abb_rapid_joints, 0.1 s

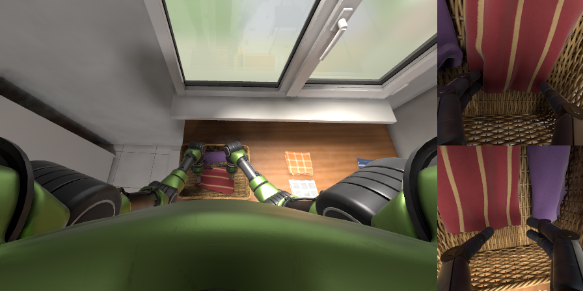R joints -28 -5 76 15 -101 27, 318 -72 80, 12 0 -99, 99 -1 12, 54, tips 0 -36 145, 12 35 147, -12 35 146. L joints -19 1 59 14 -105 17, 290 116 43, -12 1 -99, -99 1 12, 99, tips 0 59 146, 12 -57 147, -12 -58 147. Torso joints 842. Base. Head 0 69. Camera 88 0 1071, 36 0 -93, 0 -100 0
T_ROB_R: MoveAbsJ [-27.7,-5.0,76.2,15.4,-100.6,27.1], vmax, fine, tool0;
T_ROB_R: g_MoveTo 54.3;
T_ROB_R: Set_thumb [0.0,-36.4,145.4];
T_ROB_R: Set_index [11.5,35.3,146.7];
T_ROB_R: Set_middle [-11.5,34.8,146.3];
T_ROB_L: MoveAbsJ [-19.3,1.1,59.2,13.8,-104.9,16.9], vmax, fine, tool0;
T_ROB_L: g_MoveTo 99.3;
T_ROB_L: Set_thumb [0.0,58.8,145.7];
T_ROB_L: Set_index [11.5,-57.4,147.1];
T_ROB_L: Set_middle [-11.5,-57.6,146.7];
Set_torso [841.6];
Set_base [0.0,0.0,0.0];
Set_head [0.0,68.7];

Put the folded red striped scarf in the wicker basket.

T_ROB_R: g_MoveTo 53.9;
T_ROB_R: Set_thumb [0.0,-35.9,145.3];
T_ROB_R: Set_index [11.5,35.1,147.0];
T_ROB_R: Set_middle [-11.5,34.8,146.9];
T_ROB_L: MoveAbsJ [-19.4,2.2,56.3,14.1,-104.3,16.7], vmax, fine, tool0;
T_ROB_L: g_MoveTo 99.5;
T_ROB_L: Set_thumb [0.0,59.0,145.8];
T_ROB_L: Set_index [11.5,-57.8,147.1];
T_ROB_L: Set_middle [-11.5,-58.2,146.7];
